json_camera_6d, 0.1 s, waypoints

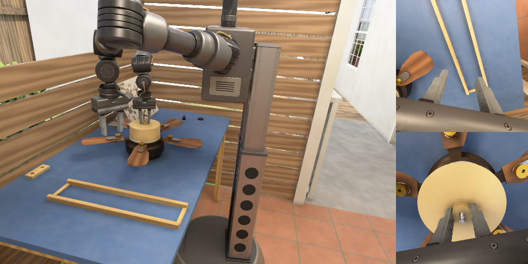R -271 -54 1363, -6 92 39, -99 0 -15, 29. L -298 -7 928, -6 92 39, -71 24 -66, 48. Base. Camera 1436, 6 -92 -39
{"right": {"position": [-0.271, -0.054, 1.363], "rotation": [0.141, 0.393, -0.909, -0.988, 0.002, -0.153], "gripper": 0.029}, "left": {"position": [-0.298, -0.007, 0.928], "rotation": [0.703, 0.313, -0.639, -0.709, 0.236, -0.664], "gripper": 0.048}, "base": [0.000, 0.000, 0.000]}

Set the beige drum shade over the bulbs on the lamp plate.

{"right": {"position": [-0.271, -0.052, 1.363], "rotation": [0.141, 0.393, -0.909, -0.988, 0.001, -0.153], "gripper": 0.048}, "left": {"position": [-0.297, -0.008, 0.928], "rotation": [0.701, 0.308, -0.643, -0.711, 0.232, -0.664], "gripper": 0.048}, "base": [0.000, 0.000, 0.000]}
